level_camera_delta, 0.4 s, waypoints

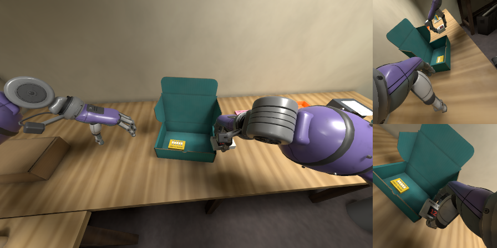R 118 349 256, 0 100 0, -14 0 99, 43, tips 15 14 124, 21 73 125, 4 73 125, -13 72 122. L -242 347 270, 0 100 0, -92 0 -39, 90, tips 15 6 124, 21 -99 125, 4 -99 125, -12 -100 121. Base. Head 0 46. Camera 476, 0 72 69, 100 0 0

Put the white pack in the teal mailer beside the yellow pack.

R428513544500523499485t499513499i500494499m501496499r500498500 L500500500500500500501t500500500i501499500m500500500r500500500 B500500500 E500500
